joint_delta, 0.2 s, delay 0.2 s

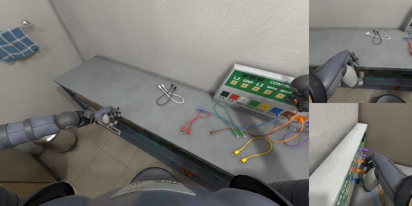R joints 88 90 -97 90 43 -84 142, 431 -722 178, 42 -29 -86, -57 -82 0, 1, tips 15 35 106, 19 57 109, 7 46 62, -10 43 56, -22 42 51. L joints 71 79 -102 128 52 -21 68, 411 183 90, -10 -57 -82, -98 18 0, 13, tips 17 -27 107, 17 -67 107, 7 -44 74, -10 -40 66, -22 -39 60. Torso joints 750. Base. Head -2 52. Camera 125 -1 595, 62 -2 -79, -3 -100 0

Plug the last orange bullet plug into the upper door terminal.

R497476501467504501501499t504519489i504480486m500500500r500500500l500500500 L501496500497501499500501t500500500i501500500m500500500r500500500l500500499 B500500500
